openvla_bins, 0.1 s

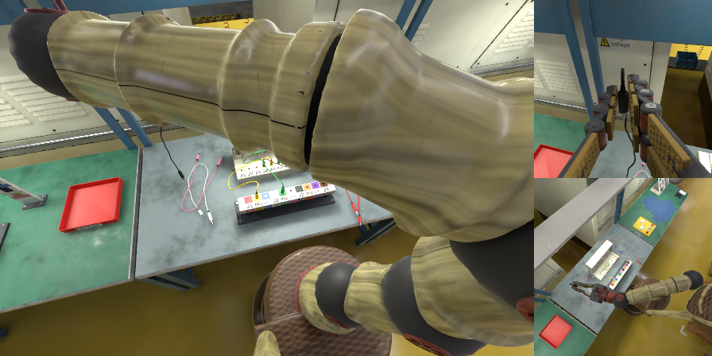R -334 -272 430, -45 -53 72, 87 -42 25, 12. Base. Camera 923, 0 -52 -85

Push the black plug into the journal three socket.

128 128 128 128 128 128 14 128 128 128
